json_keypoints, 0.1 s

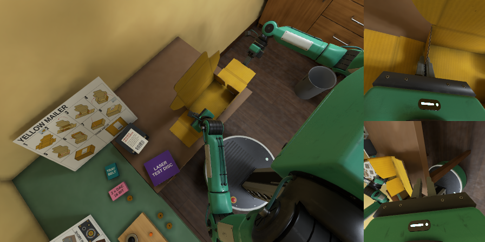R 454 -333 853, -1 70 -71, -1 -71 -70, 14. L 459 57 829, 62 -17 -77, 1 -98 22, 3. Base. Camera 267 288 1694, 24 -18 -95, -72 -70 -6
{"right": {"points": [454.5, -416.6, 939.0, 454.0, -320.5, 865.1, 453.8, -344.6, 841.5]}, "left": {"points": [384.8, 77.0, 921.1, 458.8, 45.9, 831.2, 458.6, 67.9, 826.2]}, "base": [0.0, 0.0, 0.000]}

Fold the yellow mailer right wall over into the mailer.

{"right": {"points": [454.5, -381.9, 955.0, 454.0, -286.0, 881.0, 453.8, -310.0, 857.5]}, "left": {"points": [384.0, 74.8, 919.4, 458.2, 46.1, 829.0, 458.2, 65.7, 825.0]}, "base": [0.0, 0.1, 0.000]}
